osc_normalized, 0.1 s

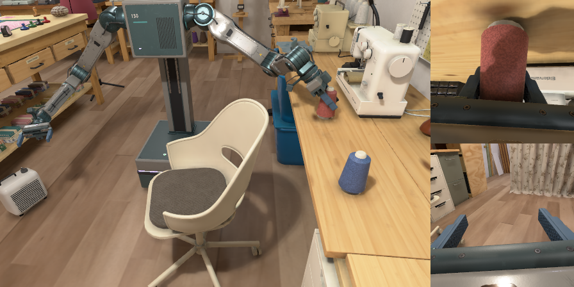R 574 -512 596, 91 41 -7, 41 -91 2, 110. L 571 778 814, 20 68 -70, -96 29 0, 54. Camera 1533 484 1275, -82 -13 -56, -12 99 -4

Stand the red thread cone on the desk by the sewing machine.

[0.000, 0.000, 0.000, 0.000, 0.000, 0.000, -1.00, 0.000, 0.000, -0.016, 0.000, 0.000, 0.000, 0.20]
